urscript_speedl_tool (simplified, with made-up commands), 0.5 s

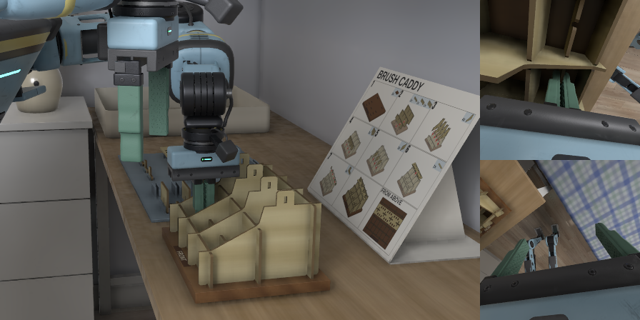R -93 158 733, 0 100 1, -10 1 -99, 110. L -53 387 1154, 1 100 0, -96 1 -27, 3. Base. Camera 1200, 0 24 97, 100 -2 0

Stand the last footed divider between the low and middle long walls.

right: speedl(in_tool([0.000, 0.000, 0.000, 0.00, 0.00, 0.00]), a=5)
right: rq_move(0)
left: speedl(in_tool([0.001, 0.001, 0.000, 0.00, -0.01, 0.00]), a=5)
left: rq_move(213)
set_base([0.000, 0.000, 0.000])
